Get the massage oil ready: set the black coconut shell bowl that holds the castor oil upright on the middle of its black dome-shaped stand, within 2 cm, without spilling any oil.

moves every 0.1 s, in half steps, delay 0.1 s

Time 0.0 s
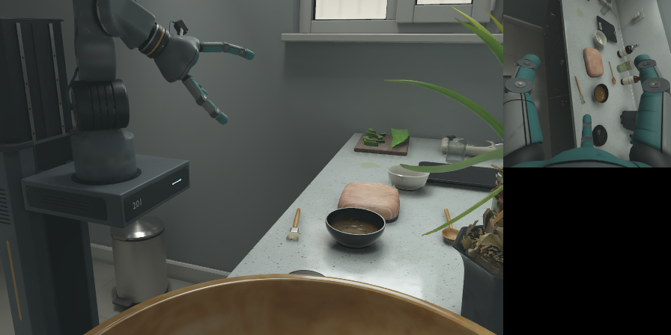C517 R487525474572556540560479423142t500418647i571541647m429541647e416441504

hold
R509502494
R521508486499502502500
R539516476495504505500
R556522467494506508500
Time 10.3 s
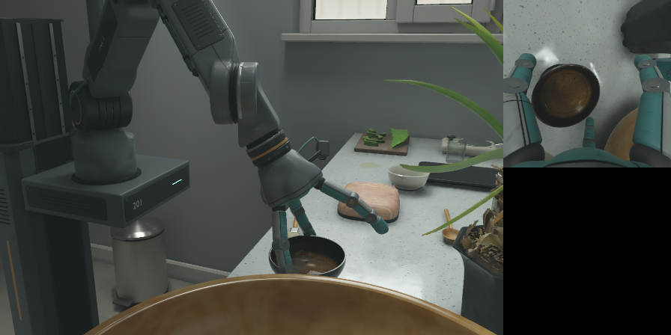C517 R528572393551585486514476404142t500408641i571541647m421552641e457473453

Rt500493496m492500496
Rt500495497m496498498
hold
Rt500499499
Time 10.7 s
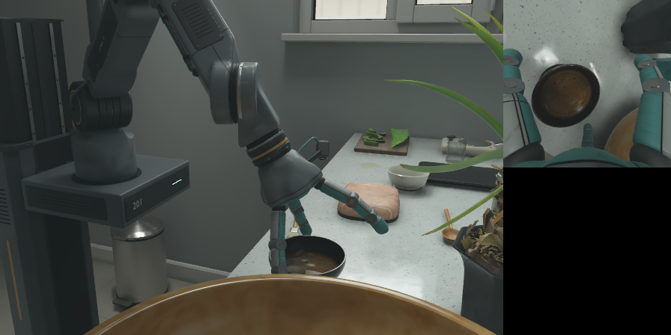C517 R528572393551585486514476404142t500400637i571541647m413550637e457473453

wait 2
R494490501
R488478503
R479462505
R473448507499500502500
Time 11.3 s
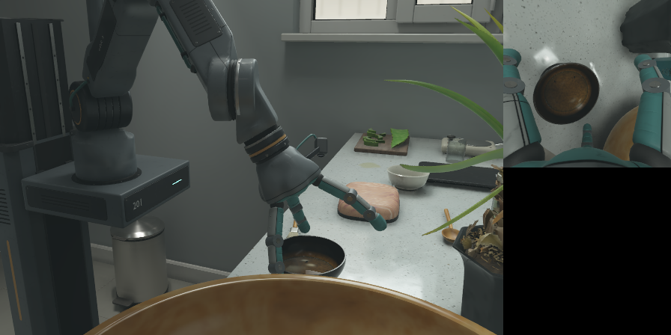C517 R526569393551585486514476404142t500400637i571541647m413550637e456471454

R468430510
R464418511499500504500
R462410512
R461410510499500504500
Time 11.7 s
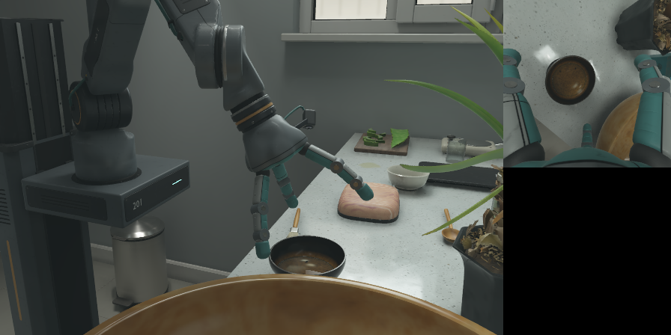C517 R520556395549586486515476404142t500400637i571541647m413550637e450464460

R467418508
R473430507499500504500
R481446505
R486460503
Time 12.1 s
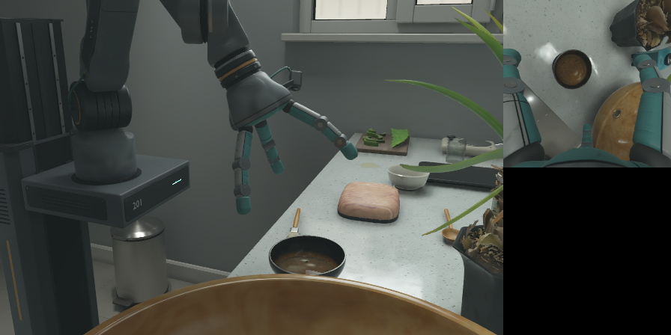C517 R515544396547587485515475404142t500400637i571541647m413550637e445458465

R492476502
hold
R500496500
R500498500
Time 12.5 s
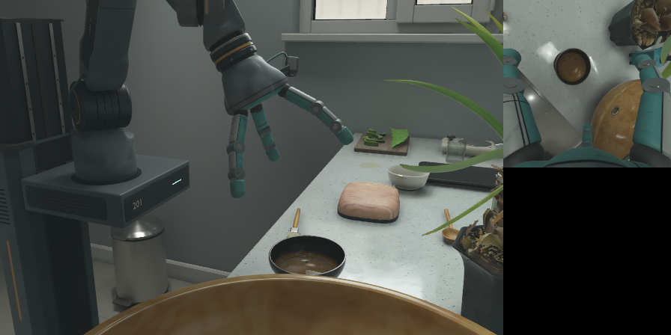C517 R514541397547587485515476404142t500400637i571541647m413550637e444457466

hold
hold
hold
hold
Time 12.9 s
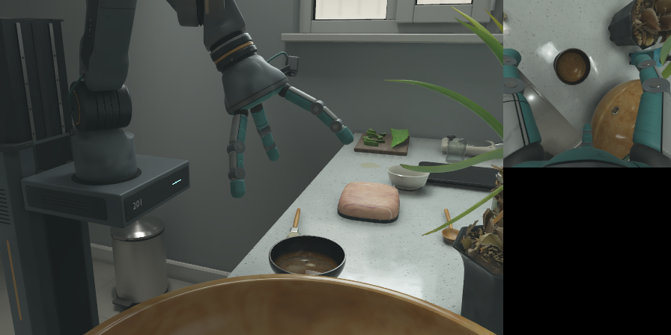C517 R514541397547587485515476404142t500400637i571541647m413550637e444457466

hold
hold
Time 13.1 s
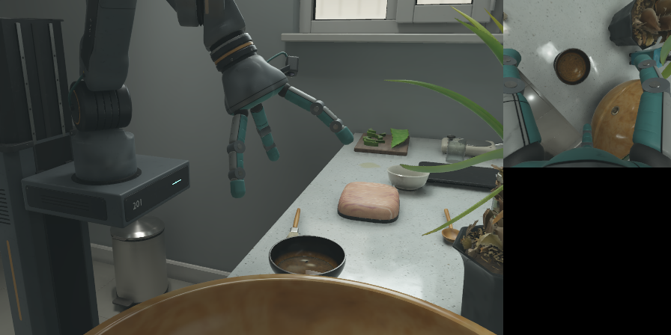C517 R514541397547587485515476404142t500400637i571541647m413550637e444457466

hold
hold
hold
hold
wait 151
done
